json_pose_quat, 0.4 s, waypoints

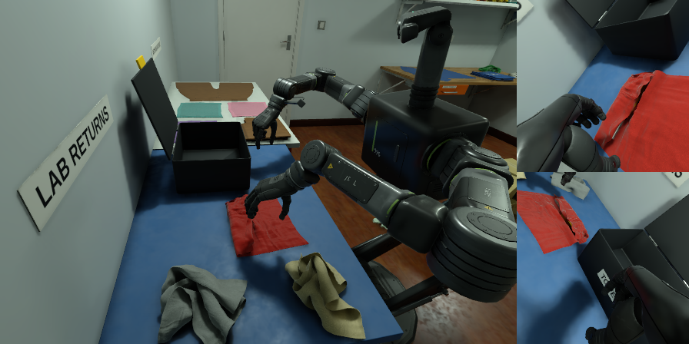R 416 -291 113, -1 0 -100, 85 53 0, 36, tips 15 11 124, 15 82 126, 7 43 74, -10 40 66, -22 39 59. L 488 102 105, 1 0 -100, -90 44 -1, 59, tips 15 -11 124, 21 -84 125, 4 -85 125, -12 -86 121, -28 -87 109. Base. Camera 642 629 577, -19 -82 -53, -98 19 5
{"right": {"position": [0.416, -0.291, 0.113], "rotation": [0.003, -0.484, -0.875, 0.000], "gripper": 0.036, "thumb": [0.015, 0.011, 0.124], "index": [0.015, 0.082, 0.126], "middle": [0.007, 0.043, 0.074], "ring": [-0.010, 0.040, 0.066], "little": [-0.022, 0.039, 0.059]}, "left": {"position": [0.488, 0.102, 0.105], "rotation": [0.005, -0.529, 0.848, -0.003], "gripper": 0.059, "thumb": [0.015, -0.011, 0.124], "index": [0.021, -0.084, 0.125], "middle": [0.004, -0.085, 0.125], "ring": [-0.012, -0.086, 0.121], "little": [-0.028, -0.087, 0.109]}, "base": [0.000, 0.000, 0.000]}

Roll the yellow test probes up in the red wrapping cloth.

{"right": {"position": [0.415, -0.291, 0.113], "rotation": [0.004, -0.484, -0.875, 0.000], "gripper": 0.037, "thumb": [0.015, 0.012, 0.124], "little": [-0.021, 0.039, 0.059]}, "left": {"position": [0.463, 0.133, 0.123], "rotation": [0.002, -0.463, 0.886, 0.000], "gripper": 0.060, "thumb": [0.015, -0.009, 0.124], "middle": [0.004, -0.084, 0.125], "ring": [-0.012, -0.085, 0.121]}}
